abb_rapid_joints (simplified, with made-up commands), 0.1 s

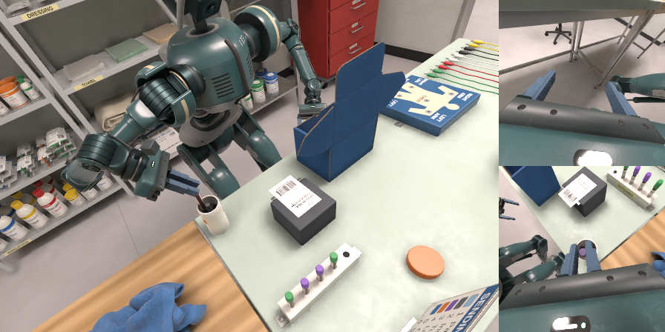R joints 134 123 -104 133 -69 86 -27, 292 -363 972, 47 48 -74, 72 -70 0, 15. L joints -46 64 -7 121 140 -21 67, 266 203 707, 46 -79 -42, -87 -50 0, 94. Torso joints 297. Base. Camera 723 -526 1414, -56 45 -70, 75 63 -20
T_ROB_R: MoveAbsJ [134.3,122.6,-104.2,133.0,-69.3,86.1,-27.1], v10, fine, tool0;
T_ROB_R: g_MoveTo 14.7;
T_ROB_L: MoveAbsJ [-45.7,64.1,-7.3,121.4,140.3,-21.3,67.4], v10, fine, tool0;
T_ROB_L: g_MoveTo 94.1;
Set_torso [297.0];
Set_base [0.0,0.0,0.0];

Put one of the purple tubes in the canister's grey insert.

T_ROB_R: MoveAbsJ [132.5,124.9,-106.9,133.5,-71.7,83.6,-30.0], v150, fine, tool0;
T_ROB_R: g_MoveTo 11.7;
T_ROB_L: MoveAbsJ [-45.7,64.0,-7.3,121.3,140.3,-21.3,67.3], v10, fine, tool0;
Set_base [-0.1,0.0,0.0];
